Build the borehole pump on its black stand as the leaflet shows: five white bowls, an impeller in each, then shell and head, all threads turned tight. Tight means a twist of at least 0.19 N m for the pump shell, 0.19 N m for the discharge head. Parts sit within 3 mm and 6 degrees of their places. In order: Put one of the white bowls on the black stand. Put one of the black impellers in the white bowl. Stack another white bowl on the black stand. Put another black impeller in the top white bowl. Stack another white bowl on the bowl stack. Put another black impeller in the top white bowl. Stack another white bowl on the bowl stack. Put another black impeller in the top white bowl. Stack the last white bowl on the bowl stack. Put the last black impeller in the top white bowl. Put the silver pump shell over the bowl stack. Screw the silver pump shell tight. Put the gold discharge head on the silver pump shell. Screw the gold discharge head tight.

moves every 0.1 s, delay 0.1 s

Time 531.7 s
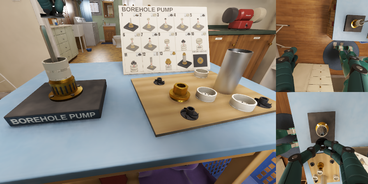C531 R457490321500600500486500599009t500486645i512513646m488511646e529437300 L367426269500600501599500514126t500575645i512426647m488426647e387405207 E492531

R493501499501494501500
R486503497502488502500
R485504496502489502500
R488505497501493501500
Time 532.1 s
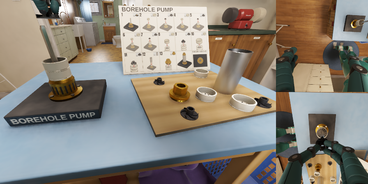C531 R454491320498600501475498597009t500486645i512513646m488511646e526438299 L367426269500600501599500514126t500575645i512426647m488426647e387405207 E492531

R493505499
R498506500500499500500e499500499
R500507500
R500508500
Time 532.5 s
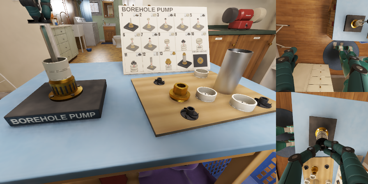C531 R451494320497600502471498596009t500486645i512513646m488511646e524439299 L367426269500600501599500514126t500575645i512426647m488426647e387405208 E492531

R500512500
R501517500
R500522500
R500526500
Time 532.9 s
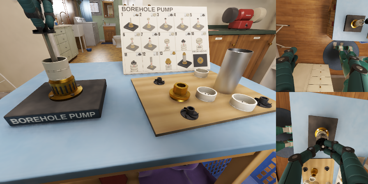C531 R451499320497600502471498596009t500486645i512513646m488511646e525443300 L367426269500600501599500514126t500575645i512426647m488426647e387405208 E492531

R500527499
R500525499
R500519499
R500512499e501503500
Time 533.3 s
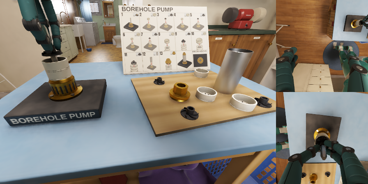C531 R451511320498600502471498596009t500487645i512514646m488511646e525449301 L367426269500600501599500514126t500575645i512426647m488426647e387405208 E492531

Ri500492497m500496498
hold
hold
Rt500503499i500496499m500498500
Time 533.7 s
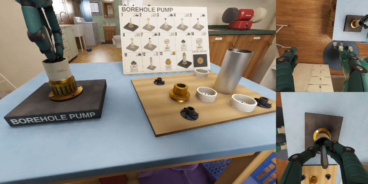C531 R451513320497600502471498596008t500487645i512514646m488511646e525449301 L367426269500600501599500514126t500575645i512426647m488426647e387405207 E492531

Rt500499500i500500501m500500501
Rt500498500i500502500m500502500
R500500500t500497500i500503500m500503500
Rt500496500i500504499m500504499
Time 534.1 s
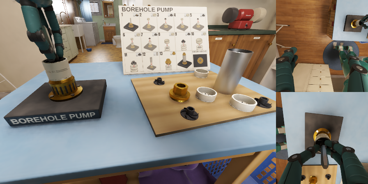C531 R451513320497600502471498596012t500485645i512516647m488513646e525449301 L367426269500600501599500514126t500575645i512426647m488426647e387405207 E492531

Rt500497500
Ri500502500m500503500
Rt500499500m500503500
R500494500t500491500i500508500m500510500
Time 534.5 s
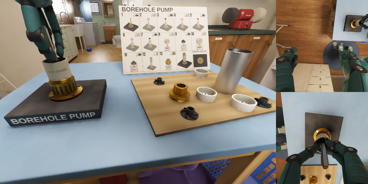C531 R451513320498600502471498596019t500482645i512519647m488517646e525449301 L367426269500600501599500514126t500575645i512426647m488426647e387405207 E492531

R501484500t500483501i500516500m500517501
R506470501t500477501i500522500m500523501
R514457501t500482500
R530461502e531476507
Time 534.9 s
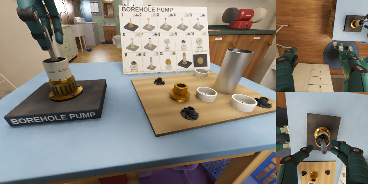C531 R454500320497600502471497596059t500461646i512537647m488537647e528442301 L367426269500600501599500514126t500575645i512426647m488426647e387405207 E492531

R547478502e549480511
R558497503
R560511503499501499500i500501500
R559521502
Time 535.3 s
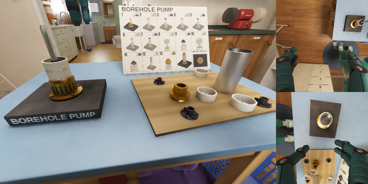C531 R478497321497600502472497596067t500457645i512541647m488541647e552438306 L367426269500600501599500514126t500575645i512426647m488426647e387405208 E492531

R558524502e555508502
R558524502e555507497
R559524503499501499500e552510494
R559524503e551510490
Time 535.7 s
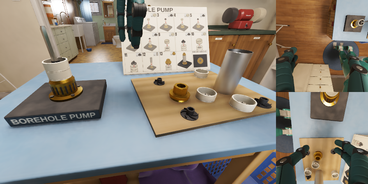C531 R507509322498600501473498596067t500457645i512541647m488541647e577442305 L367427269500600501599500514126t500575645i512426647m488426647e387405207 E492531

R558524503e550509486
R558524502499500499500e547509483
R558524502e545509480
R557523502500501499500e542506477
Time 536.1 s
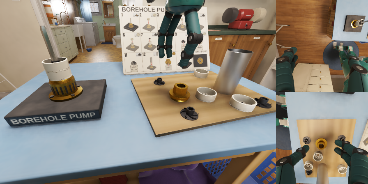C531 R529518323499600500473499596067t500457645i512541647m488541647e599446298 L367426269500600501599500514126t500575645i512426647m488426647e387405207 E492531

R555522502
R547519502
R534515501
R520508502
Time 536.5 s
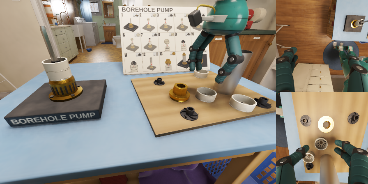C531 R550527324499600500474499596067t500457645i512541647m488541647e613448288 L367426269500600501599500514126t500575645i512426647m488426647e387405207 E492531

hold
R501500500
hold
hold
R499506500t500502500i500499500m500499500
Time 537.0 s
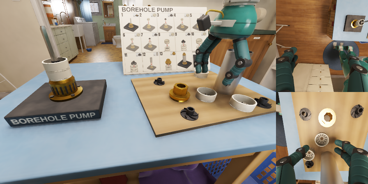C531 R552528324499600500474499596067t500457645i512541647m488541647e614448287 L367426269500600501599500514126t500575645i512426647m488426647e387405207 E492531

R499513499t500505500i500496500m500496500
R500522499t500501500i500499500m500499500
R500526499t500505499i500495499m500496499
R500523499t500501500i500498500m500498500
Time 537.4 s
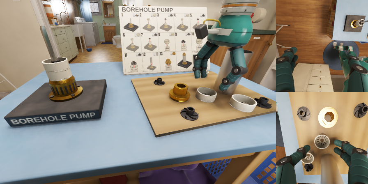C531 R552536324500600500474500596062t500460645i512539647m488539647e613453289 L367426269500600501599500514126t500575645i512426647m488426647e387405207 E492531

R500516499t500504500i500497500m500497500
R500508500i500497500m500497500
Rt500511500i500489500m500489500
Rt500503500i500497500m500497500
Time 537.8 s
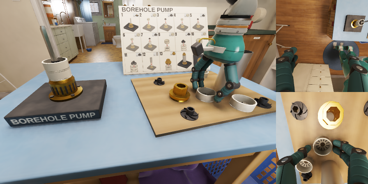C531 R552541324500600500474500596055t500463645i512536647m488536647e612455289 L367426269500600501599500514126t500575645i512426647m488426647e387405207 E492531

Rt500507499i500494499m500494499
Rt500502500i500499500m500498500
Rt500507499i500495499m500495499
Rt500510498i500492499m500492499
Rt500511497i500491498m500491498
Rt500511497i500491498m500490498
hold
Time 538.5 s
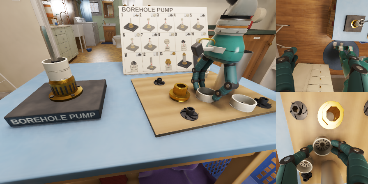C531 R552541324500600500474499596045t500469645i512531646m488531647e613455289 L367426269500600501599500514126t500575645i512426647m488426647e387405207 E492531

Rt500511498
hold
R500498500
R499490500e499492500
R497480500
R490466500
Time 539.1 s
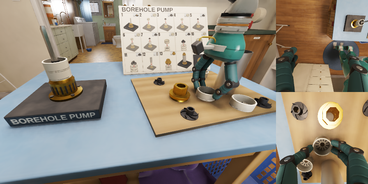C531 R551537324500600500474499596045t500469645i512531646m488531647e613451289 L367426269500600500599500514126t500575645i512426647m488426647e387405208 E492531

R481457500499501499500
R469457499499502499500
R457462499
R450469499500502500500e465487521
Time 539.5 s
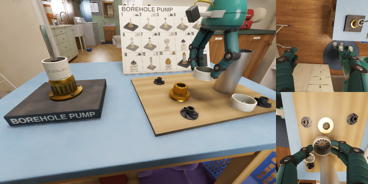C531 R538517323500600500475500597045t500469645i512531646m488531647e605445294 L367426269500600501599500514126t500575645i512426647m488426647e387405208 E492531

R446475499500502500500e458487522
R445479499500502500500
R444481498500502500500
R444481498500502501500
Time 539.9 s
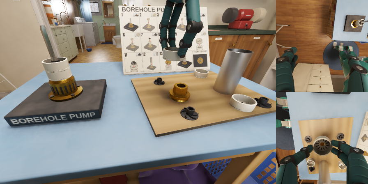C531 R517509323501600500478500598045t500469645i512531646m488531647e585441303 L367426269500600500599500514126t500575645i512426647m488426647e387405208 E492531

R444481499500503501500
R444481499e447490507
R444481499500502500500e444489503
R444481499500502500500e445492499
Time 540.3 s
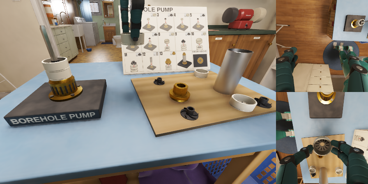C531 R489499322500600500482500598045t500469645i512531646m488531647e561438306 L367426269500600501599500514126t500575645i512426647m488426647e387405207 E492531

R445482498500502500500e445494495
R446482499501502501500
R450484499501502500500
R462487499501502500500
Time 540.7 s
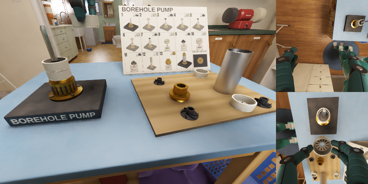C531 R465491321501600500485500599045t500469645i512531646m488531647e537436302 L367426269500600500599500514126t500575645i512426647m488426647e387405207 E492531

R475492499
R488496500500501501500
hold
hold
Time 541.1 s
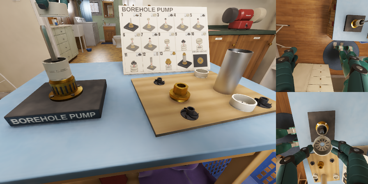C531 R458489321500600500487500599045t500469645i512531646m488531647e529436300 L367426269500600501599500514126t500575645i512426647m488426647e387405207 E492531

hold
R491502499501500500500
R483504498
R482505497
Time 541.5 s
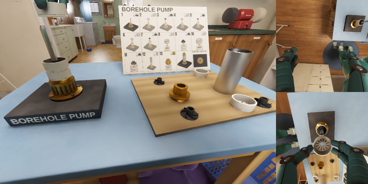C531 R455489321500600500487500599045t500469645i512531646m488531647e526437298 L367426269500600501599500514126t500575645i512426647m488426647e387405207 E492531

R486505498
R493505499
R498506499
R500507500
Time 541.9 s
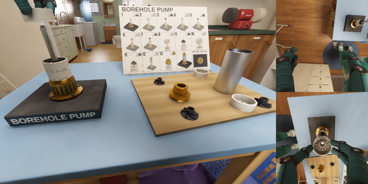C531 R451492320500600500487500599045t500469645i512531646m488531647e522439297 L367426269500600501599500514126t500575645i512426647m488426647e387405207 E492531

R501509500
R500516500e502505502
R500523500e501509503
R500529500e501514504
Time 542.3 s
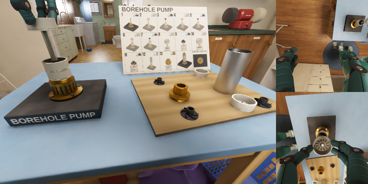C531 R451498320500600501487499599045t500469645i512531646m488531647e522442298 L367426269500600501599500514126t500575645i512426647m488426647e387405207 E492531

R500533500e501516504
R500527499
R500515499
R500507499
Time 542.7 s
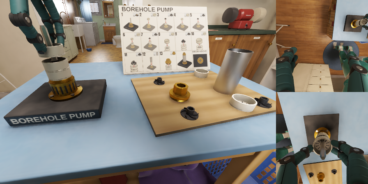C531 R451510320500600501487499599045t500469645i512531646m488531647e523447299 L367426269500600501599500514126t500575645i512426647m488426647e387405207 E492531

hold
hold
R500500500
Rt500508498i500493499m500493499
Rt500503500i500498500m500498500
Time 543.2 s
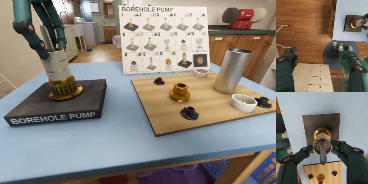C531 R451511320500600501487499599048t500467646i512532647m488532647e523447299 L367426269500600501599500514126t500575645i512426647m488426647e387405207 E492531

Rt500499500i500501500m500501500
Rt500498500i500502500m500502500
Rt500497500i500503500m500503500
Rt500496500i500504500m500504500
Rt500495500i500505500m500505500
Ri500503500m500503500
hold
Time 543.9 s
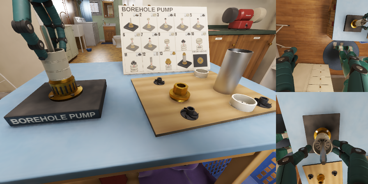C531 R451511320500600501487499599058t500462645i512537646m488537647e523447299 L367426269500600501599500514126t500575645i512426647m488426647e387405207 E492531

hold
R500498500
R501490500
R504481502
R518475508500498500500
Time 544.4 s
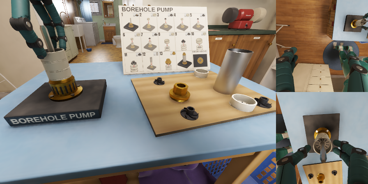C531 R451508320500600501487499599058t500462645i512537646m488537647e523445299 L367426269500600501599500514126t500575645i512426647m488426647e387405207 E492531

R534476514500496500500
R546492519500495500500e544490514
R552511521500494500500
R553521522499493500500
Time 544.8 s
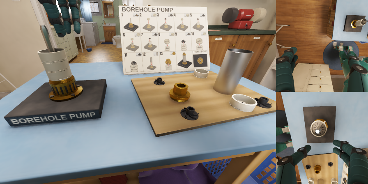C531 R467502327500600501481499598058t500462645i512537646m488537647e542442305 L367426269500600501599500514126t500575645i512426647m488426647e387405207 E492531

R552525521499492499500
R551526521500492499500e542512506
R551526521500492500500e541510503
R552526521500492500500e542511500
